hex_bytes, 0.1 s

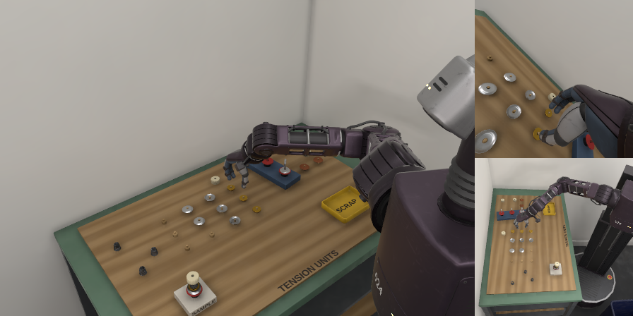R -16 743 934, 0 100 1, -64 -1 77, 38, tips 12 14 105, 20 65 105, 5 65 105, -8 34 55, -18 32 50. Base. Camera 837, -1 58 81, 100 2 0

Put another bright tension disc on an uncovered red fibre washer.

93182982E80180075D863800800800800800800800800800800800800800800800800800800
